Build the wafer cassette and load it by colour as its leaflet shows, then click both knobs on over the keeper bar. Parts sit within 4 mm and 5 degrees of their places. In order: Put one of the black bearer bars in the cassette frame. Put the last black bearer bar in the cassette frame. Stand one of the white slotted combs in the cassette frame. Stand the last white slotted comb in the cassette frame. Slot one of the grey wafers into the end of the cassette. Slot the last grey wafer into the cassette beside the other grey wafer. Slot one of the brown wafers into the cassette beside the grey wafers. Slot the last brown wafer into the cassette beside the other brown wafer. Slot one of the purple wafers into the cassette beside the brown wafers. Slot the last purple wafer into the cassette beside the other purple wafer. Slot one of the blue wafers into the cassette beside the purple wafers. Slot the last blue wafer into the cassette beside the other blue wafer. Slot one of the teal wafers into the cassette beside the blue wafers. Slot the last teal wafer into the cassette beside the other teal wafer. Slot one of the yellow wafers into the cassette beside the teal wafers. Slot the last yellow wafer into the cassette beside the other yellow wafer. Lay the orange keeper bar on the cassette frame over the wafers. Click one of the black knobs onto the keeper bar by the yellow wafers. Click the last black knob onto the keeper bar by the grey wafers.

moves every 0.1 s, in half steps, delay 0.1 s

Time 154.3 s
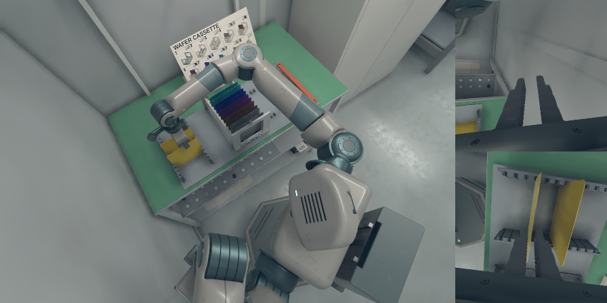C567 R428729352500600500447500584012e499661399 L459659233460590482446461426020e482596161

R503524497
hold
hold
R504498501500500500488
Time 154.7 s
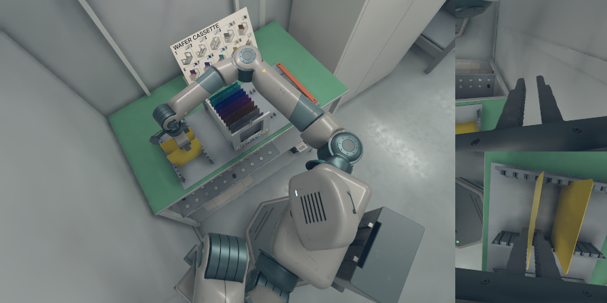C567 R428733352500600500446500584012e498664399 L459659233460590482446461426020e482596161

hold
hold
hold
R503494499
R503478499
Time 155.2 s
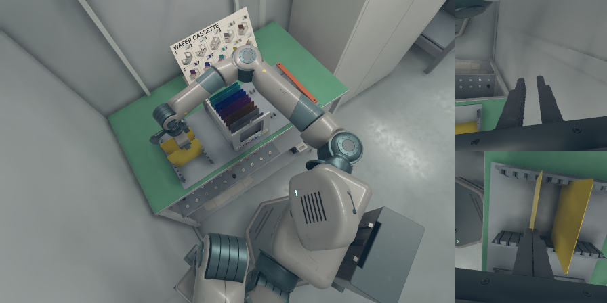C567 R428733352500600500446500584000e498664400 L459659233460590482446461426020e482596161

R503454499
R502418501
R502388501e505436485
R503366499
